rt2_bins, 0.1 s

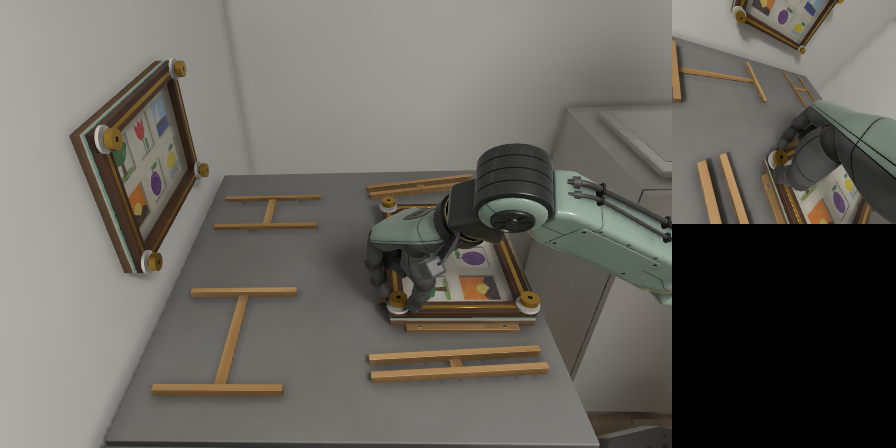R 506 393 835, 3 -1 -100, 100 -6 3, 15, tips 14 32 148, 27 78 150, 8 54 83, -14 50 74. Base. Camera 186 765 1306, 63 -52 -58, -66 -75 -4

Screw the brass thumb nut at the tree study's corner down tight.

0 128 128 128 128 128 128 247 127 130 128 130 126 128 128 128 128 128 128 128 128 128 128
